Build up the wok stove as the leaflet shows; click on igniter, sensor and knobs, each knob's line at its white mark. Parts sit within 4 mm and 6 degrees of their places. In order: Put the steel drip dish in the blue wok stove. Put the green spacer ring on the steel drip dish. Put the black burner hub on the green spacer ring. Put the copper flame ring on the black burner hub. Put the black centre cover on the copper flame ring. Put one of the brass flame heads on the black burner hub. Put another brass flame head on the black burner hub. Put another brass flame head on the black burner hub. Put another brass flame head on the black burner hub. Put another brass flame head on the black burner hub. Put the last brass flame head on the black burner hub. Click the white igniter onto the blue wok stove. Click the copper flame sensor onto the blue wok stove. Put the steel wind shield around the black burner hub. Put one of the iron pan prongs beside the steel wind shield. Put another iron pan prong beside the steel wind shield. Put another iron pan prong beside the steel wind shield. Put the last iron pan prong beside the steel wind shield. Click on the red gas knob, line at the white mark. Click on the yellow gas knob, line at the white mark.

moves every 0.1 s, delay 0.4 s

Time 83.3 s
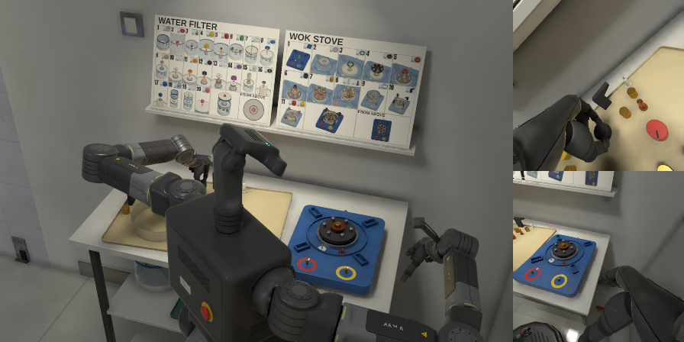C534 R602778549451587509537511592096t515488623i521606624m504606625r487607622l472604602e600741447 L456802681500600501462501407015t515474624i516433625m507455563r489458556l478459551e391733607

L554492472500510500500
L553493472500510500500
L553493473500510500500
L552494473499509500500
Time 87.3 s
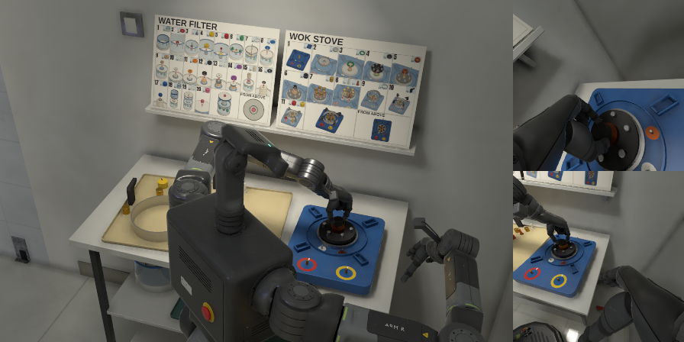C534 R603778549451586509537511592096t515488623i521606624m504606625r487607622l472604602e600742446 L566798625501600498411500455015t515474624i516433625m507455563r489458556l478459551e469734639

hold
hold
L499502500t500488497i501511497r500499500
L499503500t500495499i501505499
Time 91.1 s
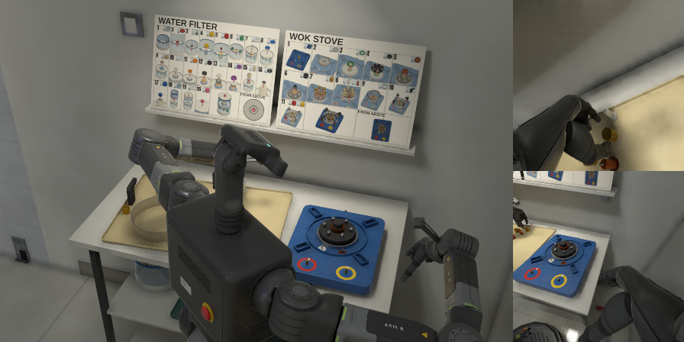C534 R602778550451586509537511592096t515488623i521606624m504606625r487607622l472604602e600742447 L484815693500600500499500400024t515480624i515426626m507457574r490460566l479461560e420736631

L501504498t500493499i500507499m500500499r500500498l500500498
L501507498t500498500i500502500m500500501r500501500l500501500
L500509498t500501500i499498500r500500501
L500508498l500500501e505498504
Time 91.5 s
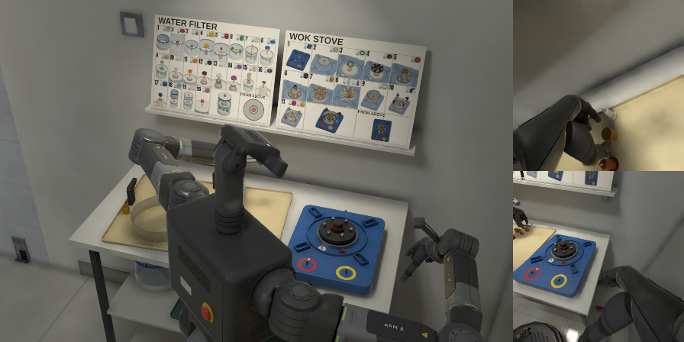C534 R603778550451586509537511592096t515488623i521606624m504606625r487607622l472604602e600742447 L484815693500600500499500400024t515480624i515426626m507457574r490460566l479461560e420736631

L500507499e506498503
L501503500500500500500e504499502
L499503498
hold
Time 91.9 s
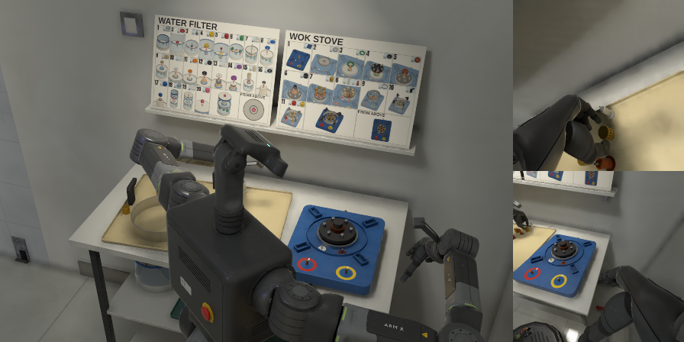C534 R603778550451586509537511592096t515488623i521606624m504606625r487607622l472604602e600742447 L484818693500600500499500400020t515478624i515428625m507457574r490460566l479462560e421737632

hold
L500498499
hold
hold
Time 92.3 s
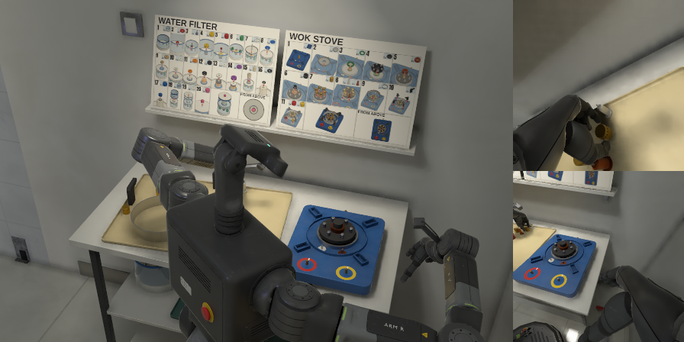C534 R603778550451586509537511592096t515488623i521606624m504606625r487607622l472604602e600742447 L484820693500600500499500400022t515479624i515427625m507457575r490460566l478461560e422736632

L501498499
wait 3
Lt500495500i500506500
Lt500489500i500511500
Lt500496500i500505500
Lt501495499i501505499m500500499r500500499l501500499
Lt501491498i502510497m500500497r500500497l501500497
Lt501486497i502513496
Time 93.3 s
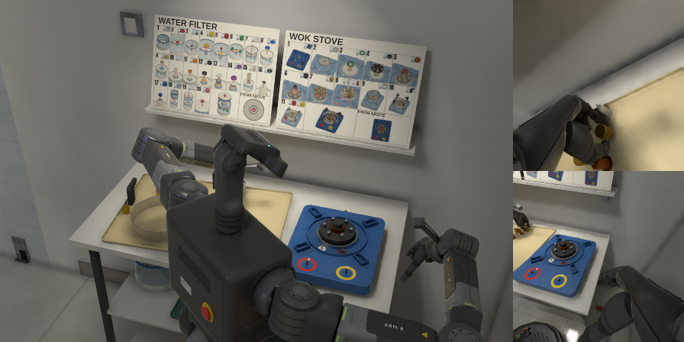C534 R603778550451586509537511592096t515488623i521606624m504606625r487607622l472604602e600742447 L484820693500600500499500400018t515476624i515430625m507457575r490460566l478461560e422736632

Lm500500497r500500497l501500497
Lt501486496i502513496m500500497r500500497l501500497
Lm500500497
Lm500500497r500500497l500500498
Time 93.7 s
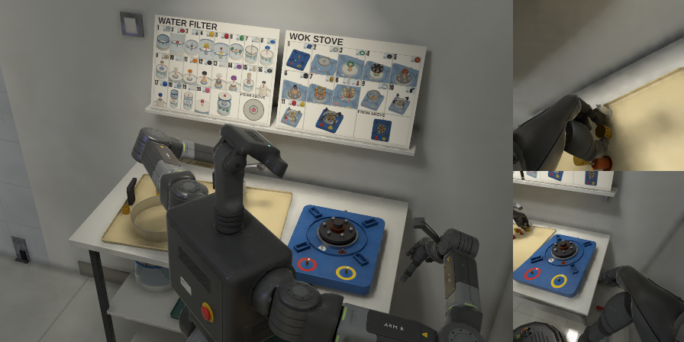C534 R603778550451586509537511592096t515488623i521606624m504606625r487607622l472604602e600742447 L484820693500600500499500400011t515472624i516435625m507457573r490460564l479461558e422736632

Lm500500497l500500498
L500496498m500500497r500499497l500500498
L501489498
L503480497m500500497r500499498l500499499
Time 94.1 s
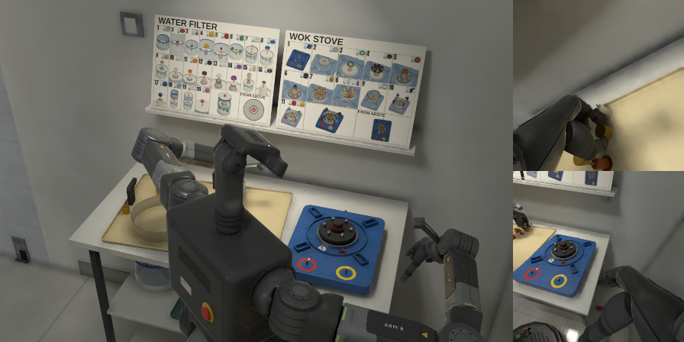C534 R603778550451586509537511592096t515488623i521606624m504606625r487607622l472604602e600742447 L484820693500600500499500400010t515471624i516435625m507457569r490460561l479461555e422736633

L509475490500502500500
L518474482500504500500
L530477472500507500500t502487496m500499499r500499499l500499499
L537479466501509501500
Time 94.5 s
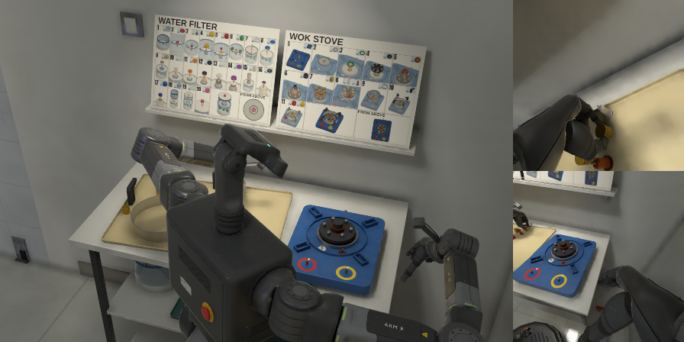C534 R603778550451586509537511592096t515488623i521606624m504606625r487607622l472604602e600742447 L485818692500600500499500400010t515471624i516435625m507457566r490459558l479461553e422736632

L541481463501509501500
L543482462500509500500m500499499r499499499l500499499
L543483461500510500500
L544483460500510500500
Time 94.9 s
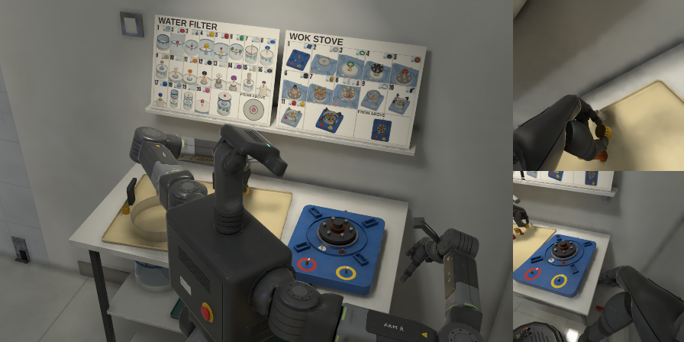C534 R602778550451586509537511592096t515488623i521606624m504606625r487607622l472604602e600742447 L493809685500600500492500400010t515471624i516435625m507456563r490458557l478459552e421735632

L544484459500510500500e528497510
L543485460500510500500e532494510
L544486459500511500500
L543487460500510500500
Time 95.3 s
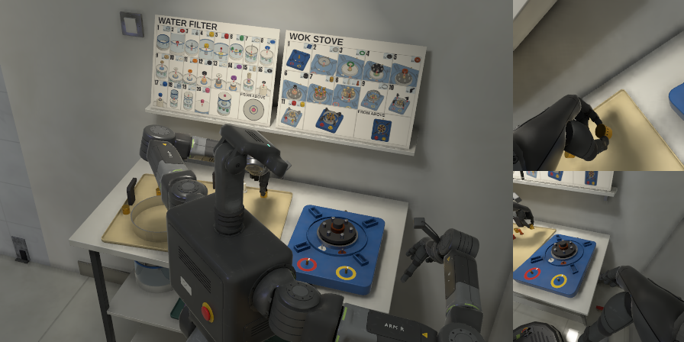C534 R603778550451586509537511592096t515488623i521606624m504606625r487607622l472604602e600742447 L510802670499600501479501402011t515471624i516435625m507455562r490457556l478458551e427735634

L544488459500510500500
L543489460500510500500
L541490461500510500500e544497502
L538491464501509500500e542496500
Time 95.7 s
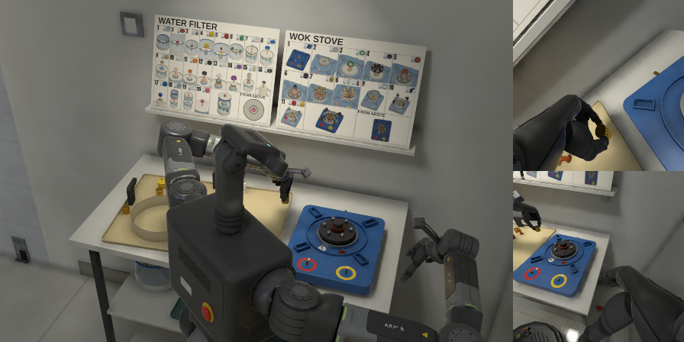C534 R603778550451586509537511592096t515488623i521606624m504606625r487607622l472604602e600742447 L528797654499600501465501406011t515471624i516435625m507455562r490457556l478458551e440733638

L533493469501508499500e537497498
L529496473500507499500e533499497
L520504481e525501497
L512511488500503500500
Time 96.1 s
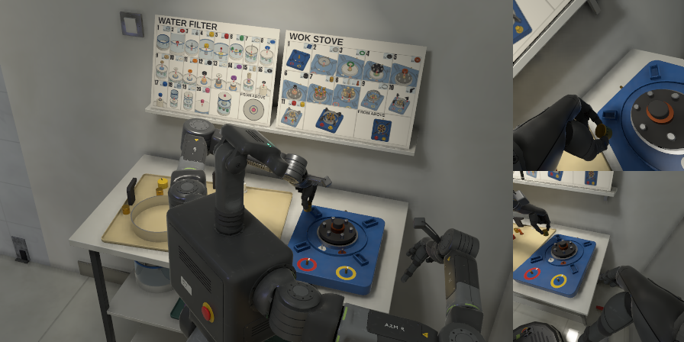C534 R603778550451586509537511592096t515488623i521606624m504606625r487607622l472604602e600742447 L545793638499600502453501412011t515471624i516435625m507455562r490457556l478458551e456733640

L505510494
hold
hold
hold
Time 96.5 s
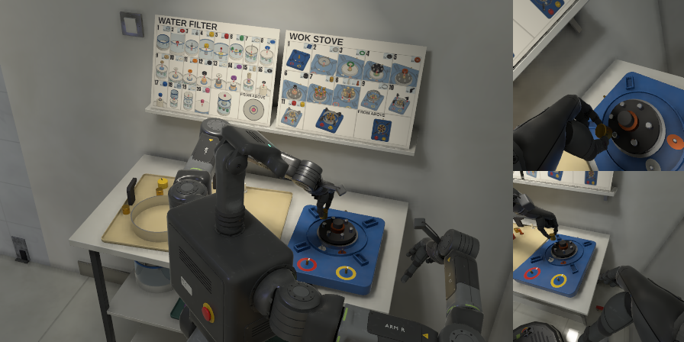C534 R603778549451586509537511592096t515488623i521606624m504606625r487607622l472604602e600742447 L555793629500600502446502416011t515471624i516435625m507455562r490457556l478458551e469732639

hold
L499499500
L498500501
hold
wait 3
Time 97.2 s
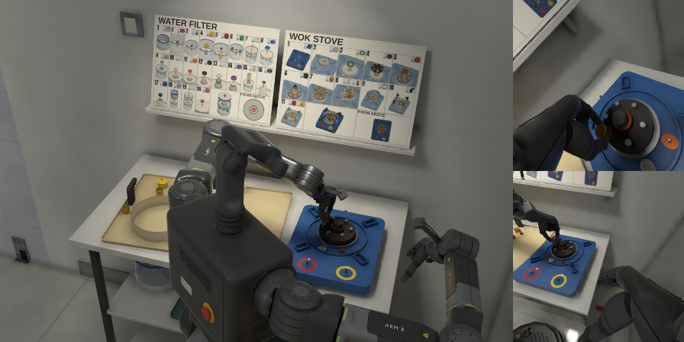C534 R603778549451586509537511592096t515488623i521606624m504606625r487607622l472604602e600742446 L556796628500600502445502416011t515471624i516435625m507455562r490457556l478458551e471733639

L499501499
L499503499499500500500
L499505499
L499505500
L499505499
L500505499
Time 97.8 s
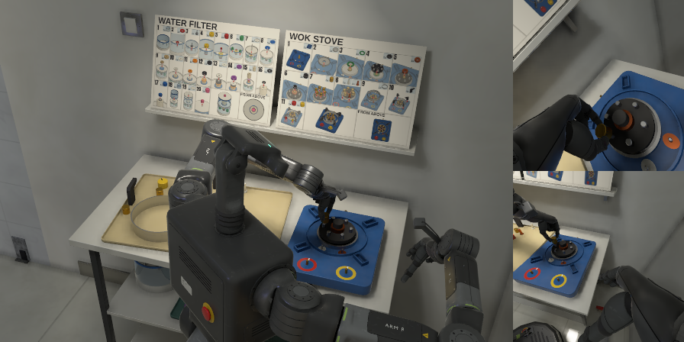C534 R603778549451586509537511592096t515488623i521606624m504606625r487607622l472604602e600742446 L556796628500600502445502416011t515471624i516435625m507455562r490457556l478458551e471734639

L500505499
L499505500
L499505499
L499505500
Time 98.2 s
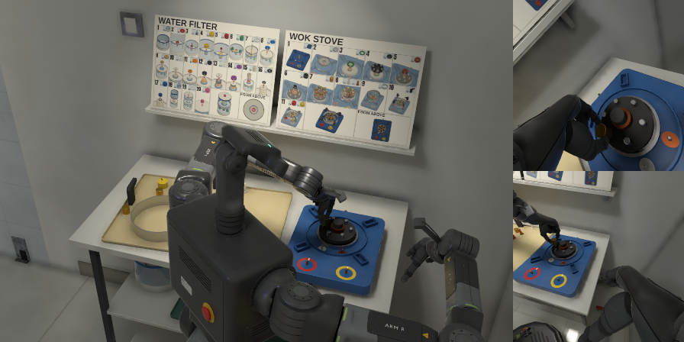C534 R603778549451586509537511592096t515488623i521606624m504606625r487607622l472604602e600742446 L556799628500600501445501416011t515471624i516435625m507455562r490457556l478458551e471735639

L499504499
hold
hold
L499501500t502488497i501511497
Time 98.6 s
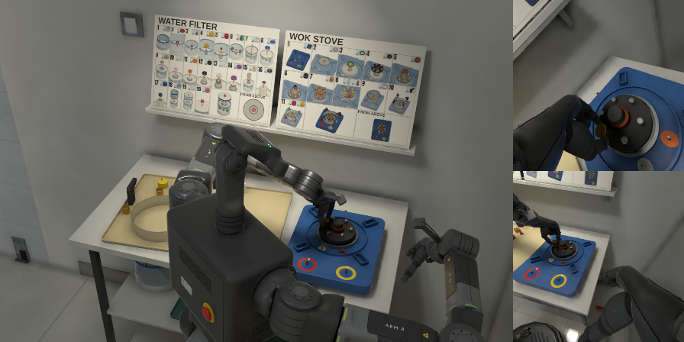C534 R603778549451586509537511592096t515488623i521606624m504606625r487607622l472604602e600742446 L556801628500600501445501416011t515471624i516435625m507455562r490457556l478458551e471736639

L499502500t501495499i500505499
L499501500t500501500i500499500
Lt500501500
L499499500t500502500i501498500
L499495499t500502500i500498500
L498487499t500504500i500496500
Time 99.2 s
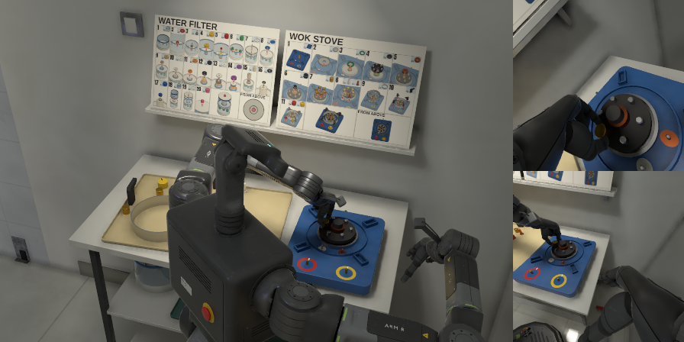C534 R603778549451586509537511592096t515488623i521606624m504606625r487607622l472604602e600742447 L556802628500600502445501416012t515471624i515435625m507455562r490457556l478458551e471737639

L496480500500501500500t500505500i500495500m500501505r500500503l501502504
L486479504500505500500i500496500m500502507r500501504l500501503
L474483508500510500500t500503500m499501508r500502507l501502505
L461491511500515500500m499500506r500501504l500501503
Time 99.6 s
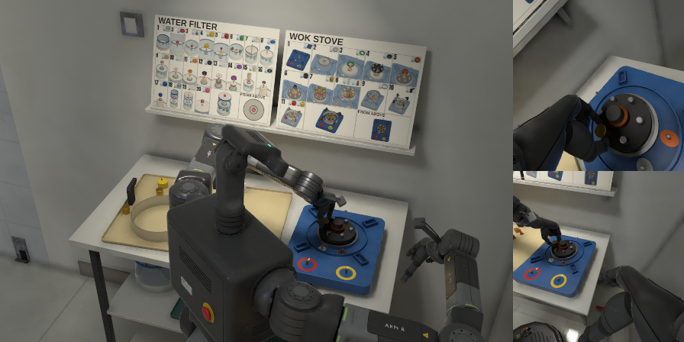C534 R603778549451586509537511592096t515488623i521606624m504606625r487607622l472604602e600742447 L556802628500600501445501416015t515474624i516432625m507455562r490457556l478458551e471737639

L453498513499518500500m500500505r500499503e434495498
L448503515499519500500m500500502r500500502l500500502
L447504516499520500500i499500500m500500502r500500502
L447505515500520500500l501500502
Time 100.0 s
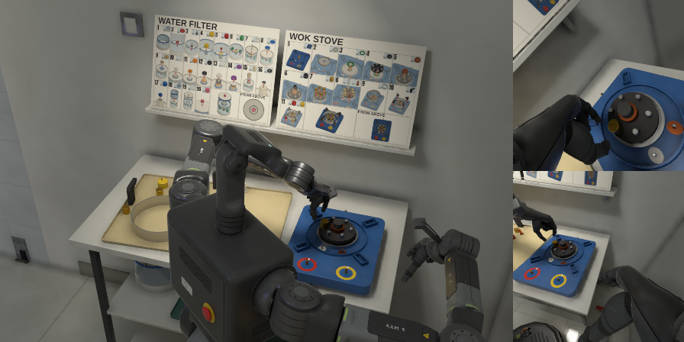C534 R603778549450586509537511592096t515488623i521606624m504606625r487607622l472604602e600742446 L551795629500600502440501420021t515478624i516428625m507457569r490459560l478460554e464734640

L447506515500520500500r500500501l501500502
L447507515500520500500r500501501
L448508515500520500500
L448509515500520500500r500501501
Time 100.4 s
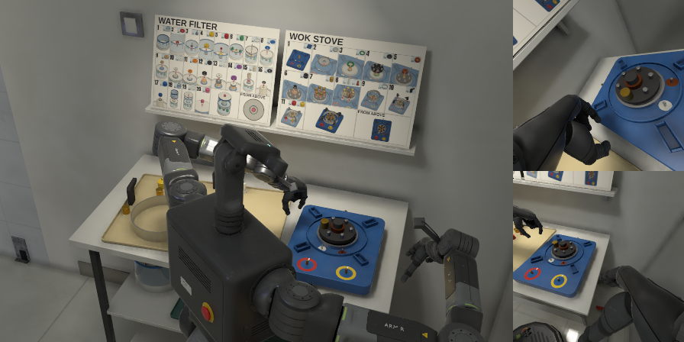C534 R603778549451586509537511592096t515488623i521606624m504606625r487607622l472604602e600742446 L529796636500600501419500441022t515479624i515427625m506457574r490459564l478461558e436733637

L448510516500521501500
L449510516500521501500e470503475
L449511515500521500500
L451512514500520500500
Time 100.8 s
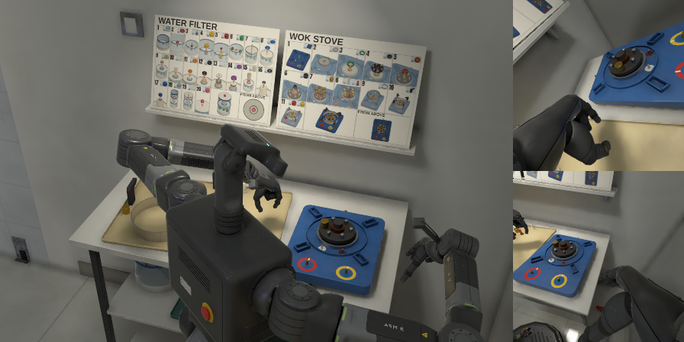C534 R602778549451586509537511592096t515488623i521606624m504606625r487607622l472604602e600742447 L508799642501600501406501465022t515479624i515427625m506457574r490460566l479461559e411734626

L455513513500519500500
L462514511500516501500
L470516508500512501500
L482519505500508501500
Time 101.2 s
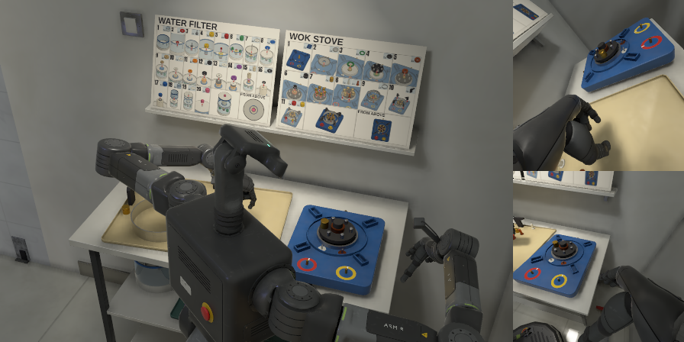C534 R602778549451586509537511592096t515488623i521606624m504606625r487607622l472604602e600742447 L487804649501600501400501492022t515479624i515427625m506457574r490460566l479461559e398735615

L492520502
L498513500
L500505499
hold
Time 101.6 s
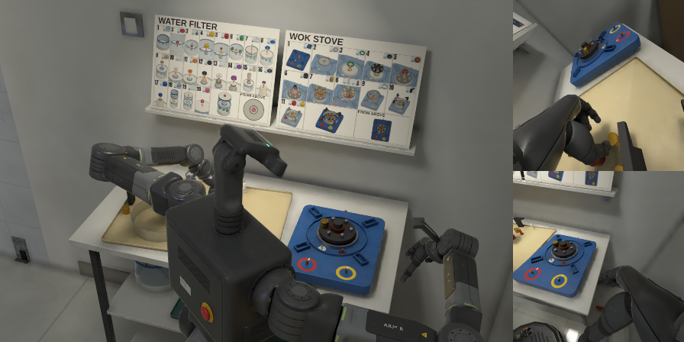C534 R602778549451587509537511592096t515488623i521606624m504606625r487607622l472604602e600742447 L472810653500600500401500512022t515479624i515427625m506457574r490460566l479461559e395736611

hold
hold
hold
L502498499
hold
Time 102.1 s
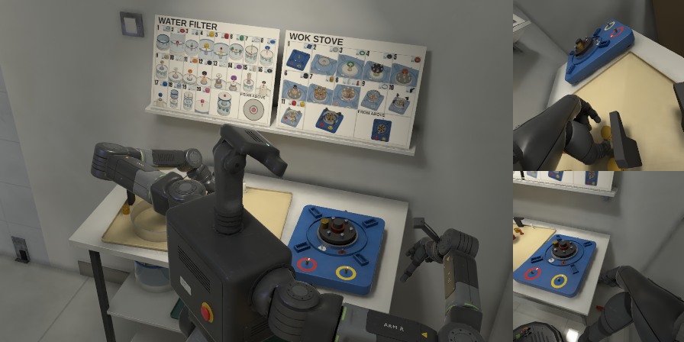C534 R602778549451587509537511592096t515488623i521606624m504606625r487607622l472604602e600742447 L471815654500600500401500514022t515479624i515427625m506457574r490460566l479461559e396736613

L502499499
hold
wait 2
L500502499500501499500
L500505499
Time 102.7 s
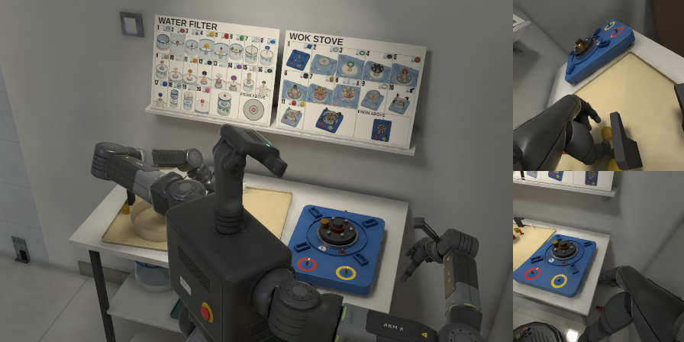C534 R602778549451587509537511592096t515488623i521606624m504606625r487607622l472604602e600742447 L472815654500600500401500514022t515479624i515427625m506457574r490460566l479461559e396736613

L500509499
L500509499
L500509499
L501507499
hold
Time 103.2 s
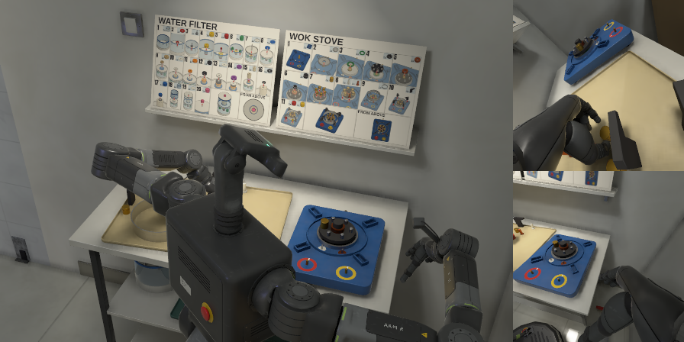C534 R602778549451587509537511592096t515488623i521606624m504606625r487607622l472604602e600742447 L472817654501600500401501515022t515479624i515427625m506457574r490460566l479461559e396736613

hold
hold
Lt500499500i500502500
Lt500493500i500508500
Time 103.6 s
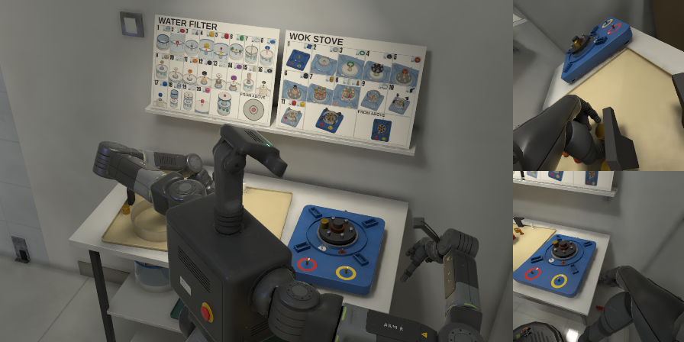C534 R602778549451587509537511592096t515488623i521606624m504606625r487607622l472604602e600742447 L472820653501600500401501515022t515479624i515427625m506457574r490460566l479461559e397736614

Lt500489500i501512500
Lt500490500
Lt500498500i500503499m500500499r500500499
Lt500494498i501508497m500500497r500499498l500500498
Lt501488496i502513495r500500497
Li502512496m500500497r500500497l501500497
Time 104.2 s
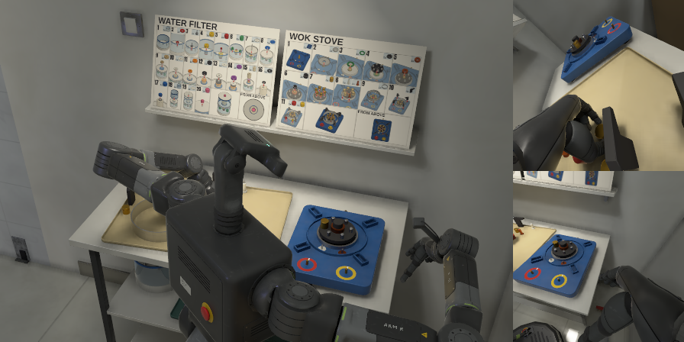C534 R602778549451587509537511592096t515488623i521606624m504606625r487607622l472604602e600742447 L472820654501600500401501515013t515473624i515434626m506457574r490460566l479461559e398736614

Lt501486496i501512496m500500497r500500497
Li501512497m500500497r500500497l501499498
Lm500500497r500500497l500500498
Lm500500497l500500498
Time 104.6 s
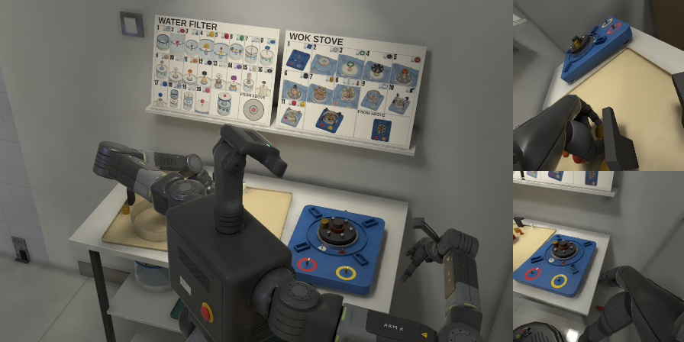C534 R602778549451587509537511592096t515488623i521606624m504606625r487607622l472604602e600742447 L471820653501600500401501515011t515472624i516436625m506457572r490460564l479461558e397736614

Li502513496m500500497r500499497l500500498
hold
L500494499t502487497m500500497r500499498l500499498
L500485499
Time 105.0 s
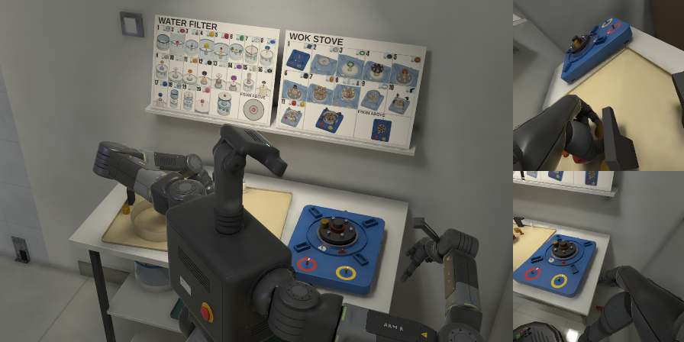C534 R602778549451587509537511592096t515488623i521606624m504606625r487607622l472604602e600742447 L471820654501600500401501515011t515471624i515436625m506456569r490460561l479460555e398736614

L504476498m500499498r500499498
L510469495499501500500e495500495
L523469490499502500500m500499499r500499499l500499499e501501501
L537473484500503500500
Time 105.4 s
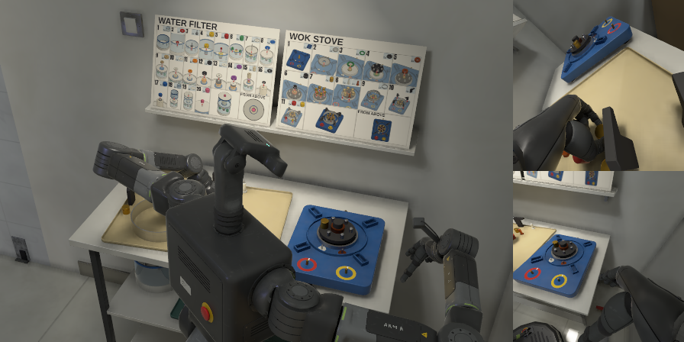C534 R602778550451587509537511592096t515488623i521606624m504606625r487607622l472604602e600742447 L472820654501600500401501515011t515471624i515436625m506456565r490459558l479460553e397736614

L549479480500504500500
L554482477500505500500
L556483477500505500500
L554484477500504500500
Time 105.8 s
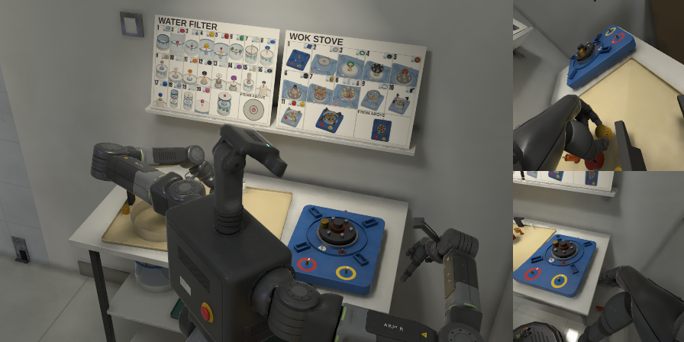C534 R602778549451587509537511592096t515488623i521606624m504606625r487607622l472604602e600742447 L475809652501600500401501516011t515471624i515436625m506455563r490458556l478459552e396736613

L555484476500504500500
L554485477500505500500
L555486477500505500500
L556487476501505499500
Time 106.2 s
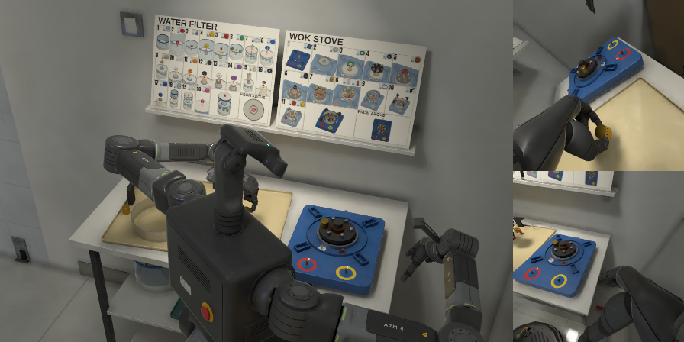C534 R602778549451587509537511592096t515488623i521606624m504606625r487607622l472604602e600742447 L495802644501600500402501522011t515471624i515436625m506455562r490458556l478458551e404735621

L555488476501504499500e550492521
L554489476500504499500
L553490478500504500500
L550492478500505500500
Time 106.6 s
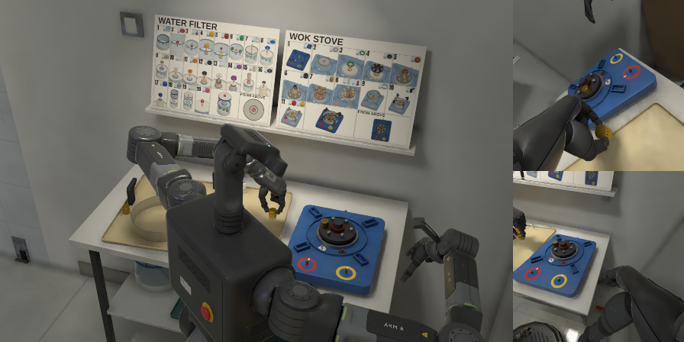C534 R602778549451587509537511592096t515488623i521606624m504606625r487607622l472604602e600742447 L517797635500600500404500528011t515471624i515436625m506455562r490458556l478458551e420733632

L545494480501504499500
L538498482501503499500
L530504486500503499500
L520511491
